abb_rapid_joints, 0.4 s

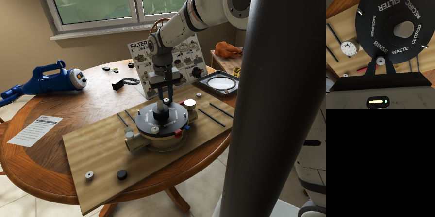R joints -66 30 89 0 61 -165, 296 526 126, 0 0 -100, -78 63 0, 25. Torso joints 355. Base. Camera -214 145 529, 64 51 -57, 56 -82 -10
MoveAbsJ [-65.8,30.0,88.5,0.2,61.4,-165.5], vmax, fine, tool0;
g_MoveTo 25.4;
Set_torso [355.0];
Set_base [0.0,0.0,0.0];

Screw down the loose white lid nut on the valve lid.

MoveAbsJ [-65.6,30.1,88.5,0.6,61.4,-120.5], vmax, fine, tool0;
g_MoveTo 13.7;
